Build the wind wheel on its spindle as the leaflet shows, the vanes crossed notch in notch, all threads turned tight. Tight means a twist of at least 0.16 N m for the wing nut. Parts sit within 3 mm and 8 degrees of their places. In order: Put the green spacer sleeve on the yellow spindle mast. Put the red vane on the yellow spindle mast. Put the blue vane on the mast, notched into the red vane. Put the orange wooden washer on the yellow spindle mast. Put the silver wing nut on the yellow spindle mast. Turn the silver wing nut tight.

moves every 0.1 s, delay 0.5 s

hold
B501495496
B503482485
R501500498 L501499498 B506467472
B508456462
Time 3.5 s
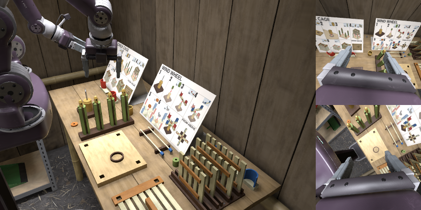C531 R453587447486595529598510515094e412492401 L418591533575557534538504408094e359497485

B508451459
B507455462
B505467472
B503484486
hold
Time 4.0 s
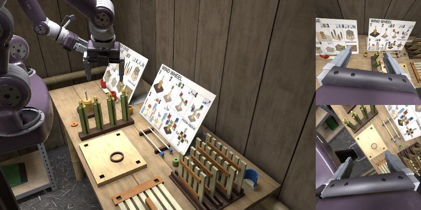C531 R461587431489595530599509508094e418492388 L433591520578557528531504405094e371497476

hold
L499500502
hold
hold
hold
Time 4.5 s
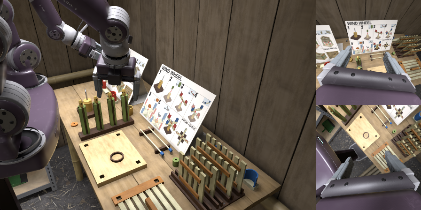C531 R470587410491595531600510499094e422492373 L450591501579557522523505403094e384497465

hold
hold
R499499501
L500500499500500500460
L506506493500503501460
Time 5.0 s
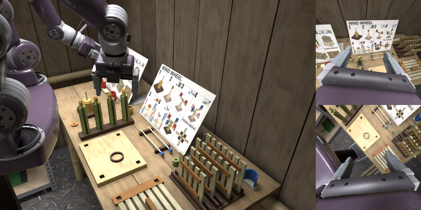C531 R470587411491595531600510500094e423492373 L450591501579557522523505403094e384497464

L514514487499507502462
L522524481499511503500
R500500501 L528532475499515504500
L532536472499517504500
L533537470499518504500
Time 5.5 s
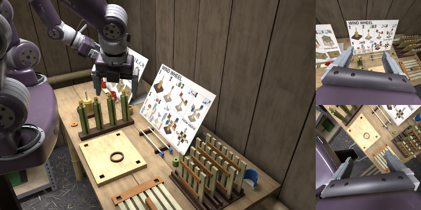C531 R470587411491595531600510500094e423492373 L451592501579557520521504402055e385497465

L532536470500518504500
L532536470500518505500
L531537469500518505500
L531536470500518504500
L531536471501518504500
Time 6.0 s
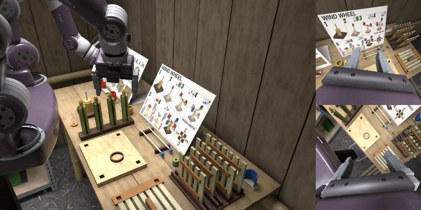C531 R470587412491595531600510500094e423492373 L466609488577563498495503400048e404507477

L531536472501517504500
L531536472501517504500
L531536472502518504500
L530536472503518504500
L530536472503518504500
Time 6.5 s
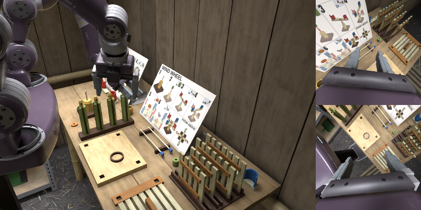C531 R470587412491595531600510499094e423492373 L484629472566570475462502407048e427523479

L531536473502517503500
L531536474503517503500
L530535475503517503500
L528532477503515502500
L521524482503511501500
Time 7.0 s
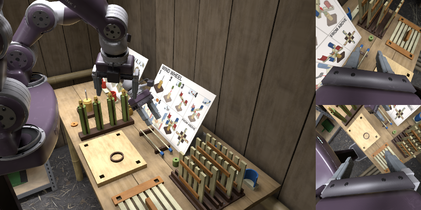C531 R470587411491595531600510499094e423492373 L501649457549577458434501425048e446542475

L514516488502508500500
L508508494501504500500
hold
hold
hold
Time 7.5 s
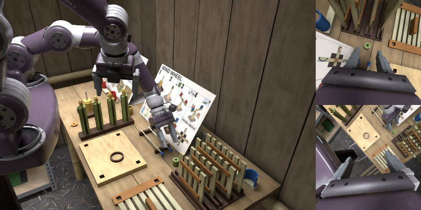C531 R471587411491595531600510500094e422492373 L515667444531581451416499446048e457564468

hold
hold
L499498500
hold
hold
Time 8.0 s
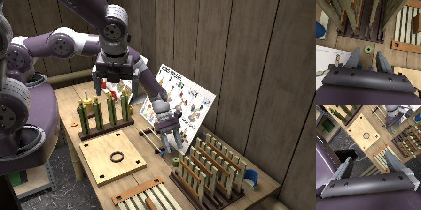C531 R470587411491595531600510500094e423492373 L518669442529582450414500449048e458568467

hold
L501505495
L502512491
L503517490
L503519491
L503519493
L502516496
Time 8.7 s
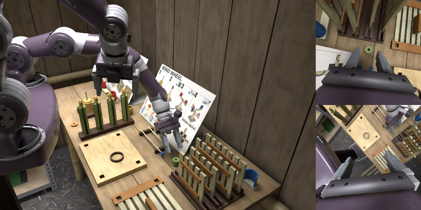C531 R470587411491595531600510500094e423492373 L518670441529582451414500449048e458569466

L501511497500500499500
L500508498
hold
hold
hold
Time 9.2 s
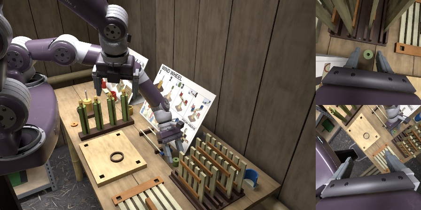C531 R471587411491595531600510500094e423492373 L520680437529582450414499449048e458581464

hold
L499499500500500500460
L499499500500500500460
L499499500500500500472
hold
L498493502
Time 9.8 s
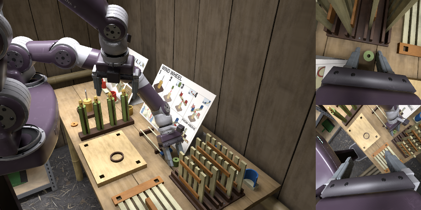C531 R470587411491595531600510500094e423492373 L520682437529582450414500449048e457583463

L496483504500499500500
L495470507500498500500
R498499500 L493458510500495500500
L492450512500494500500
L491447513500493501500
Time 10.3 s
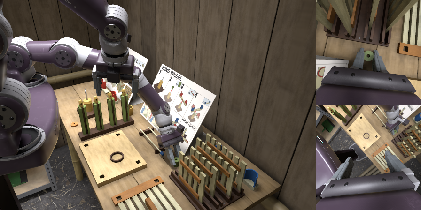C531 R471587411491595531600510500094e423492373 L520681437529582450414500449026e458582463

L491448514500493501500
L490448515500492501500
L486450518500491501500
L481454522500490501500
L476460527499489501500
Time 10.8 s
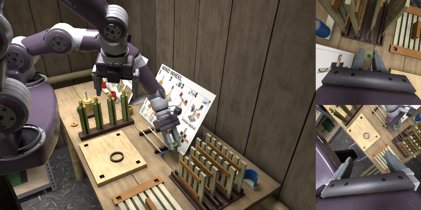C531 R470587411491595531600510500094e423492373 L517660443535582454419501441026e456557466

L471466531499488501500
L466474534500488501500
L463482536500487501500
L461489537500487501500
L460494537500487501500e475484517
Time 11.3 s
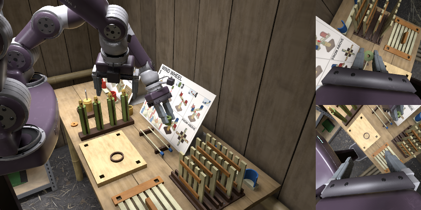C531 R470587411491595531600510500094e423492373 L509635454542582461431501427026e445532470

L459496537500487501500e476487518
L459497537500487500500e476488517
L459497537501488500500
L459497538501487501500
L459497538500487501500
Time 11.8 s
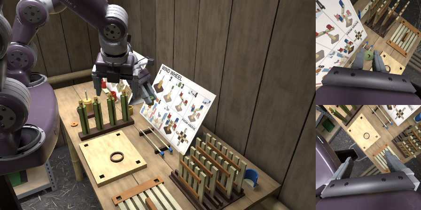C531 R470587411491595531600510500094e423492373 L491626473550581471450500413026e430519478

L459497537500487501500
L459497538500487501500
L459497538500487501500
L459497538500487501500
L459496538501487501500
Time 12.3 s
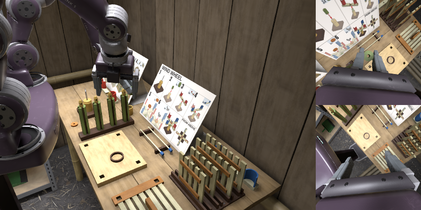C531 R470587412491595531600510500094e423492373 L469624494556581484472500404026e416514487

L459496538501486500500
L459497538500486500500
L459498538500487501500
L459498538500487501500
L459501538501486501500
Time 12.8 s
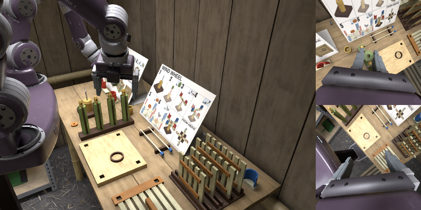C531 R470587412491595531600510500094e423492373 L448623514558582497495500400026e401511495

L460505538501485501500
L464514533500486501500
L473525524500488500500
L483529515501490500500
L492524507501493501500
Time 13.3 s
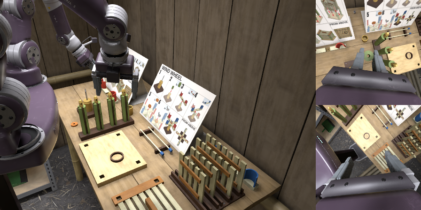C531 R470587412491595531600510500094e423492373 L426622535557582511519500402026e388511502

L498515501
hold
hold
hold
hold
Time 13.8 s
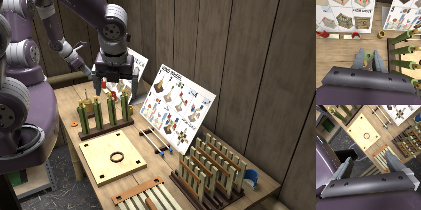C531 R470587412491595531600510500094e423492373 L414634547554582521538499407026e381521512

hold
hold
L500499498
hold
hold
hold
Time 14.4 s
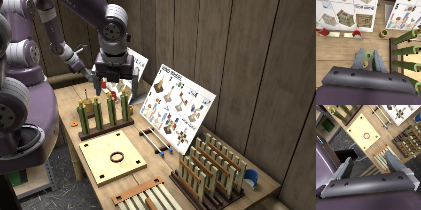C531 R470587412491595531600510500094e423492373 L414635547553582522539500408026e382523512

L491503495
L482508492
L479513492
L482516493500499500500
L490515495
L497513498
L500511499
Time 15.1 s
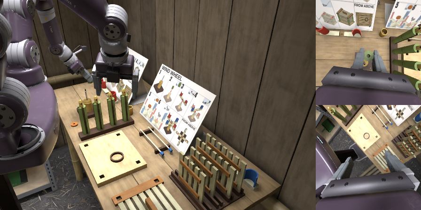C531 R470587412491595531600510500094e423492373 L411637545553582522539500408026e379524513

L500511499
L500517498e499517510
L500523499e499522514
L500528498
L501526499
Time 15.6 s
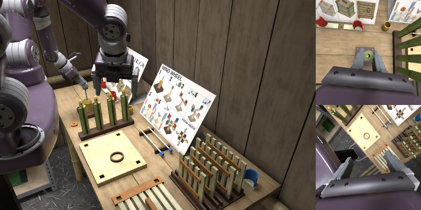C531 R470587412491595531600510500094e423492373 L406645544553582522539500408026e375531516

L501519499
L501512498
L501507498
L501505499
hold
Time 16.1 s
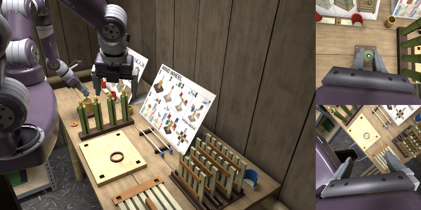C531 R470587412491595531600510500094e423492373 L405657544553582523539500408026e375542521

hold
hold
L501499499500501500517
hold
hold
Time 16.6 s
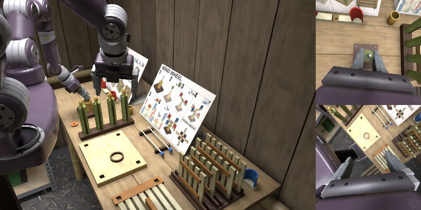C531 R470587412491595531600510500094e423492373 L405661544553582523539500408026e375546523

L500499499
L500494499
L499484499
L499471499
L500460499
L501455499
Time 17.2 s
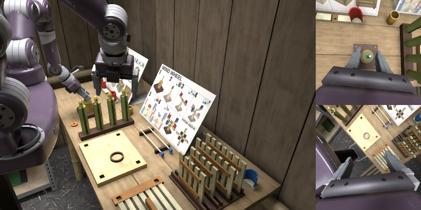C531 R470587412491595531600510500094e423492373 L406661544553582522539500408043e375546523

L501456499
L500464499
L500475499
L500485499
hold
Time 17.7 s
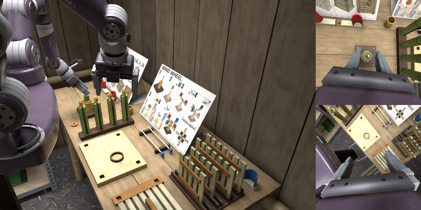C531 R470587412491595531600510500094e423492373 L406648544553582523539500408043e375531517

hold
hold
B500502500
B498508500
B496516500
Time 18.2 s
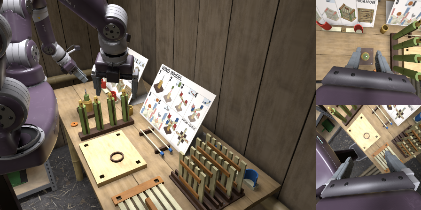C531 R470587412491595531600510500094e423492373 L406634543553582522539500408043e375521511

B493526500
B491534500
B489542500
B488549501
B487555501
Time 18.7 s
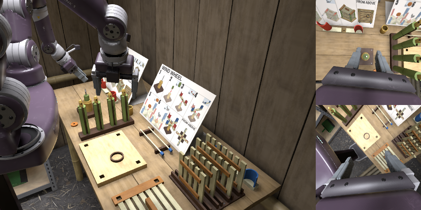C531 R470588413491595531600510500094e421492376 L405634545553582522539500408043e374521514

B486559500
B484563500
B483565500
B483566501
B484566501
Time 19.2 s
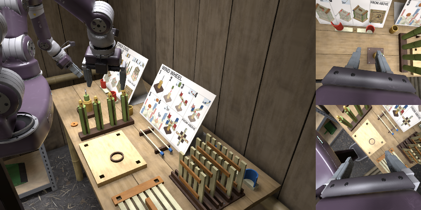C531 R456587432491595531600510500094e407492396 L392634563553582522539500408043e360521534

B484565500
B484562500
B485558500
B487553501
B489547501
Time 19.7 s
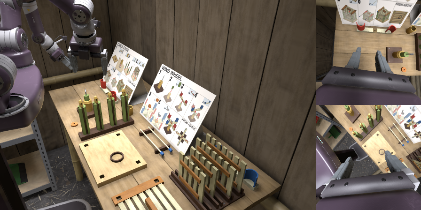C531 R436587461491595531600510500094e387492426 L371634593553582522539500408043e339521563

B490540500
B492532500
B494524500
B496515500
hold
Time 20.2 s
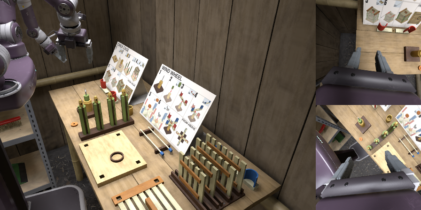C531 R417587488491595531600509500094e370492451 L353634620553582522539500408043e321521589

hold
hold
hold
hold
hold
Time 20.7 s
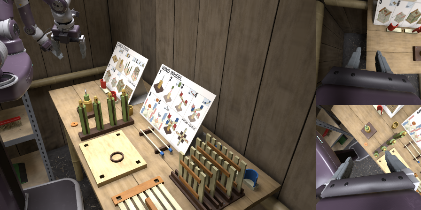C531 R410587500491595530600509500094e363492460 L345634631553582522539500408043e315520598

hold
hold
hold
L508502495500504500500
L517506491500508500500
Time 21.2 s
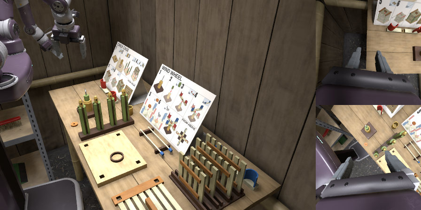C531 R410587499491595531600510500094e363492460 L345634631553582522539500408043e315521598

L526509486500513501500
L531511483500516501500
L535512481500518501500
L536513480500518500500
L536513480500518500500
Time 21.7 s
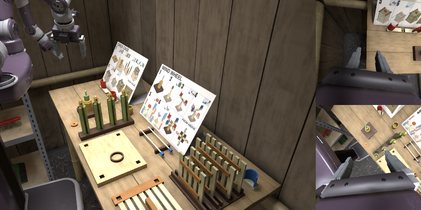C531 R410587499491595531600510500094e363492460 L347635629554582520535500406043e317522599

L535513481500518500500
L535512481500518501500
L535513480500518501500
L535513481500518500500
L535512481500519500500
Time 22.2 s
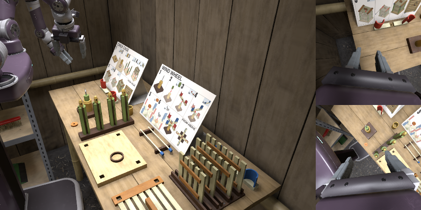C531 R410587499491595531600510500094e363492460 L365642621556583503506500400043e330528602

L534512481500519500500
L534513481501518500500
L534513481501518500500
L534512482501518500500
L533512482500518500500
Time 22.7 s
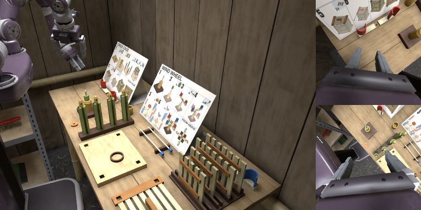C531 R410587499491595531600510500094e363492460 L384650611552584485473500404043e347535603

L533513482500518500500
L534513482501518500500
L533513483501517500500
L531512484501517500500
L528510486501515500500
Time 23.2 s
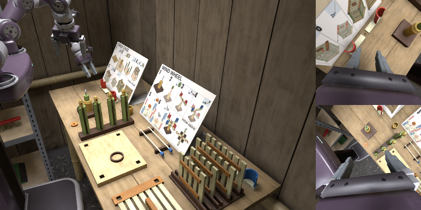C531 R410587499491595531600510500094e363492460 L403657601543585469442500419043e364544600

L521507489501511499500
L513504493500507499500
L506502496500504500500
hold
hold
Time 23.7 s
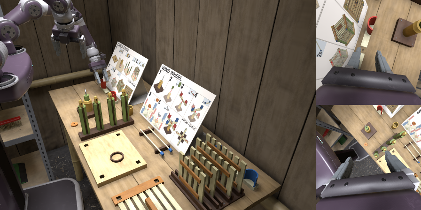C531 R410587499491595531600510500094e363492460 L420664592529586458419499442043e377556594

hold
hold
hold
L499499500
hold
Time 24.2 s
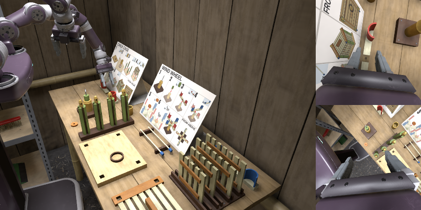C531 R410587499491595531600510500094e363492460 L425666589525586456414499450043e380559592

L499498500
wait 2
L499508497
L500517494500500499500
L501525492
L501528492
L501525492
L502520494
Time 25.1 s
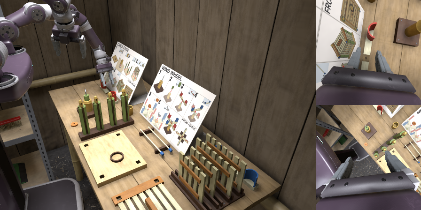C531 R410587499491595531600510500094e363492460 L425666590525586456414500450043e380560592

L501514496
L500508497
L500503498
hold
hold
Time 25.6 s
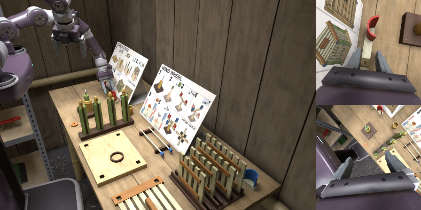C531 R410587499491595531600510500094e363492460 L426680586526586455413500450043e382572591

hold
L499499500500500500460
L499499500500500500460
L499499499500500500472
hold
L498493499
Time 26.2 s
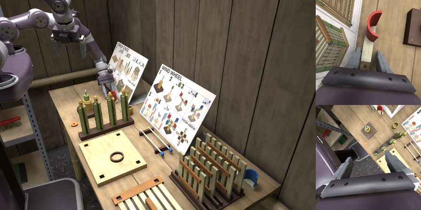C531 R410587499491595531600510500094e363492460 L427683585526586456414500450043e382575591

L497482498
L494470491
L491461480
L491455471
L490452467
L490452467
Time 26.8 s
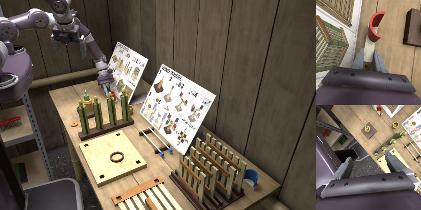C531 R410587499491595531600510500094e363492460 L426682585526586456414500450027e382571591

L490453468
L490454468
L490456470
L492464475
L495475482499502500500
